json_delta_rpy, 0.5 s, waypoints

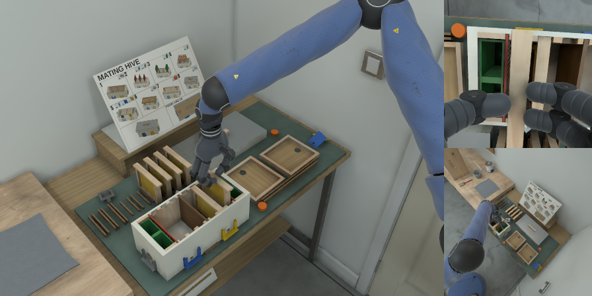R 376 -872 211, -3 3 -100, 97 24 -2, 13, tips 0 -18 158, 15 17 160, -15 17 160. Base. Camera 818 -18 1189, -36 -65 -66, -87 49 -1

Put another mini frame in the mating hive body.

{"arm": {"position": {"x": -1.4, "y": 1.8, "z": -49.2}, "rotation": {"roll": 0.8, "pitch": 0.2, "yaw": 0.0}, "grip": 0.00, "thumb": {"thumb_x": 0.0, "thumb_y": 4.3, "thumb_z": -1.9}, "index": {"index_x": 0.0, "index_y": -3.2, "index_z": -1.8}, "middle": {"middle_x": 0.0, "middle_y": -3.2, "middle_z": -1.8}}}
